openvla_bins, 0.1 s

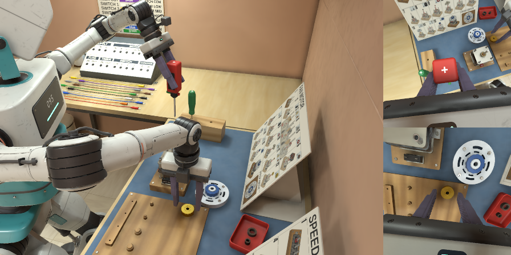R -13 224 873, 0 83 55, 96 14 -22, 56. L -51 -158 1035, 45 84 30, -42 50 -76, 42. Camera 716, 0 -83 -55

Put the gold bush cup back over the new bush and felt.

128 132 130 128 128 128 112 128 128 128 128 128 128 63
